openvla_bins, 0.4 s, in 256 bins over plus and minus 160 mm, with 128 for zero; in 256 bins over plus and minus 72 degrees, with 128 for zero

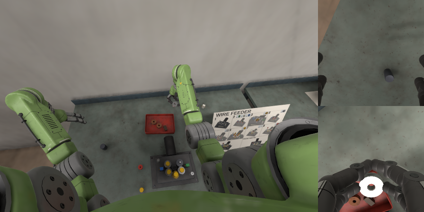R 112 -31 832, 0 53 85, 92 33 -21, 0, tips 18 -4 146, 18 7 146, -18 23 147, -18 -23 146. L -473 113 659, 0 53 85, 80 -51 32, 126, tips 18 74 147, 18 -74 147, -18 -74 147, -18 74 147. Base. Head -8 58. Camera 825, 0 -53 -85

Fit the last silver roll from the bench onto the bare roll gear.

101 145 116 128 114 106 0 128 128 128 128 128 128 128 128 128 128 128 128 128 128 128 128 128 128 255 128 128 128 128 128 128 128 128 128 128 128 128 128 128 128 128 128
